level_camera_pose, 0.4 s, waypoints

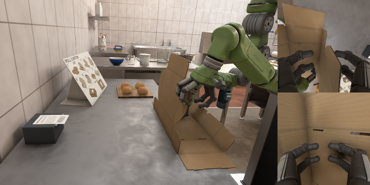R 198 409 843, -49 87 -7, 86 50 14, 21, tips 18 -19 131, 18 18 131, -18 18 131, -18 -18 131. L 201 241 600, -30 95 10, -93 -27 -24, 48, tips 19 32 131, 18 -32 131, -18 -32 131, -18 31 130. Base. Camera 404, 2 33 95, 100 -5 0
R550602461451587493586550514021t500500500i500500500m500500500r500500500 L550560400470595510407473476048t500500500i500500500m500500500r500500500 B500500500

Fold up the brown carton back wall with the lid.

R551607461450586493585551514028i500508504m500514503r500501500 L531562399462589525415477453048t499500500
